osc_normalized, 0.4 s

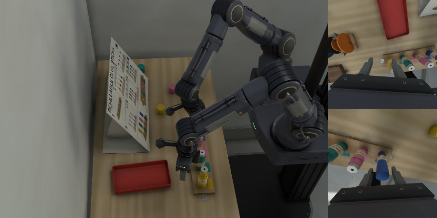R 410 42 117, -25 -9 -96, 34 -94 0, 53. L 492 299 182, 0 0 -100, -29 -96 0, 55. Base. Camera 636 1059 1430, -6 -64 -77, -100 7 1

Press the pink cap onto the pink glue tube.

[0.000, 0.000, 0.054, 0.000, 0.000, 0.000, 0.02, 0.000, 0.000, 0.000, 0.000, 0.000, 0.000, 0.01, 0.000, 0.000, 0.000]
